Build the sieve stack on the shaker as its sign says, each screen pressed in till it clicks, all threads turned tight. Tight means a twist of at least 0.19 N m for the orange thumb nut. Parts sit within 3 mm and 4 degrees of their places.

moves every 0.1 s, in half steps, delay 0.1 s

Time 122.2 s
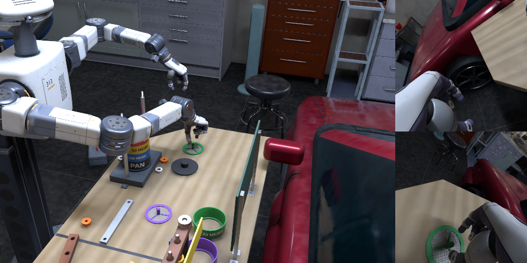C532 R503714588500600500558501581020t515522625i515572625m506543574r490540566l479539560e444657500 L484691657500600500401500510022t515479625i515427626m506456574r490460566l479461560e388640701

hold
R502522498t501507500i500496500
R502540498e497514506
R500542498t500507500i499496500
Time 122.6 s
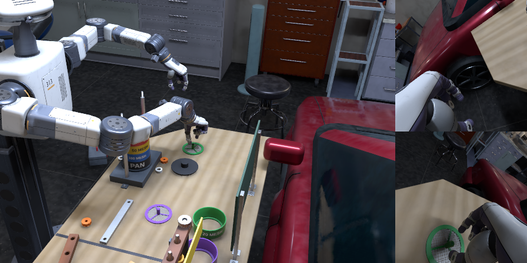C532 R503716587500600500558500581019t515524625i515571625m506543574r490540566l479539560e444657500 L484691657500600500401500510022t515479625i515427626m506456574r490460566l479461560e388640701

R500528500t500505500i500495500
Rt500505500i500495500
Rt500505500i500495500
R500500500t500505500i500495500
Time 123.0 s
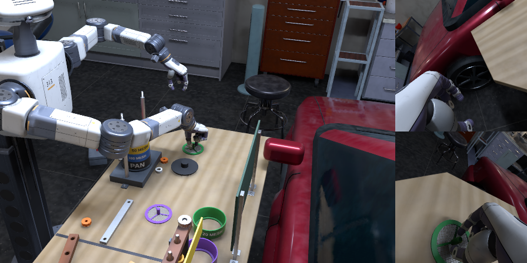C532 R503722587500600500558500581008t515532625i515565625m506543574r490540566l479539560e443660501 L484691657500600500401500510022t515479625i515427626m506456574r490460566l479461560e388640701

Rt499505500i500495500
Rt500505500i501495500
hold
Rt501505498i501495498m500500499
